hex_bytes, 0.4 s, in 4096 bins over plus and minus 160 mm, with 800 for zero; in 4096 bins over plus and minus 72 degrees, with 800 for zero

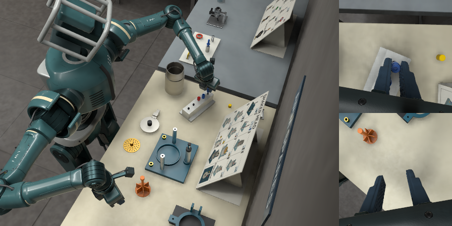R -132 1126 517, 22 96 14, 54 0 -84, 36. L 234 1343 1180, 20 94 29, 82 0 -57, 14. Base. Camera 2294, 3 79 61, 100 -3 0

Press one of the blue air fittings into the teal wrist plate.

800800800800800800AC170570C3BF7B37EA8B5FFF800800800
